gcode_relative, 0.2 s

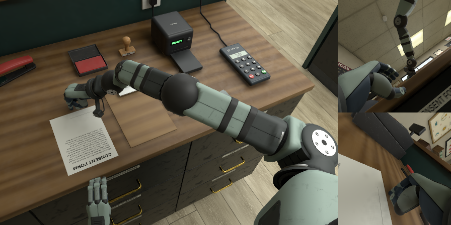R 722 -291 889, 28 8 -96, 96 5 28, 0, tips 18 37 68, 14 43 105, 5 37 62, -8 34 55. L 520 -86 879, 40 -91 -13, -8 11 -99, 30, tips 12 -18 105, 18 -60 105, 3 -61 105, -10 -61 102. Camera 296 184 1641, 13 -59 -79, -95 -30 6

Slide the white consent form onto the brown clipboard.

T1 G91 G1 X-11.3 Y11.7 Z-0.7
T1 M100 (index) 0.6 -3.8 -1.2
T2 G91 G1 X0.0 Y0.1 Z0.0 A0.0 B0.0 C0.0 S30.2
